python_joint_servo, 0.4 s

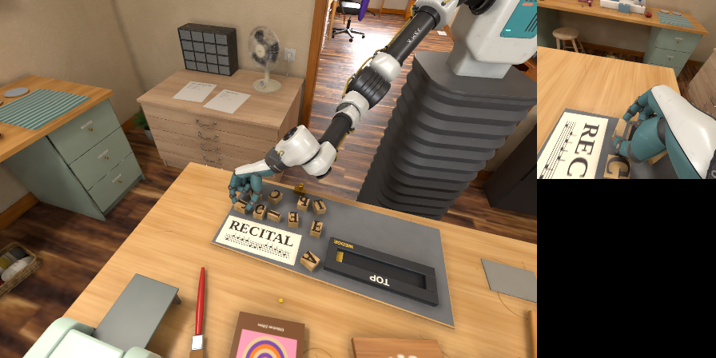R joints 29 34 44 -13 -58 113, 486 -678 38, 45 -16 -88, -34 -94 -1, 17, tips 15 24 124, 15 68 125, 6 44 71, -10 40 63, -21 39 57. Torso joints 458. Base. Camera 908 -552 559, -70 -9 -70, -15 99 2
arm.servo_j([0.508, 0.587, 0.776, -0.235, -1.006, 1.967])
arm.gripper.move(0.017)
arm.move_thumb(0.015, 0.024, 0.124)
arm.move_index(0.015, 0.068, 0.125)
arm.move_middle(0.006, 0.044, 0.071)
arm.move_ring(-0.010, 0.040, 0.063)
arm.move_little(-0.021, 0.039, 0.057)
torso.move(0.458)
base.move(0.000, 0.000, 0.000)

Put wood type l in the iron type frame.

arm.servo_j([0.442, 0.619, 0.996, -0.151, -1.132, 1.876])
arm.gripper.move(0.002)
arm.move_thumb(0.016, 0.038, 0.121)
arm.move_index(0.017, 0.055, 0.122)
arm.move_middle(0.006, 0.044, 0.066)
arm.move_ring(-0.010, 0.040, 0.059)
arm.move_little(-0.021, 0.040, 0.053)
